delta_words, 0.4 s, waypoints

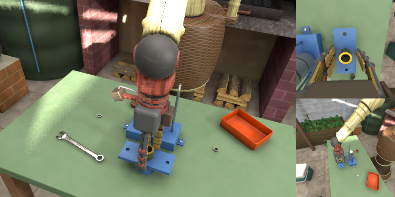R 29 490 396, 0 100 1, -34 1 -94, 57. Camera 547, 4 62 79, 100 -6 0

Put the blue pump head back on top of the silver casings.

R right 6 up 143 away 49 close 11
